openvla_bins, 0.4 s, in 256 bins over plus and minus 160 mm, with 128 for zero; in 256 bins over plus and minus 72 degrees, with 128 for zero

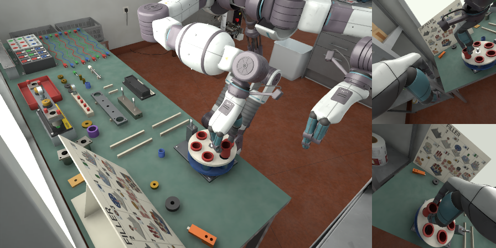R 124 64 793, 9 68 73, -77 51 -38, 19, tips 21 30 153, 23 83 155, 8 55 79. L 360 39 701, -3 75 66, 72 -44 53, 28, tips 21 -24 153, 22 -92 155, 9 -54 92. Base. Camera 710, 3 -74 -67

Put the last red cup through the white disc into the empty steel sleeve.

128 130 130 121 122 134 7 128 128 128 128 128 128 128 128 128 128 128 128 128 128 128 61 128 128 128 128 128 128 128 128 128 128 128 128
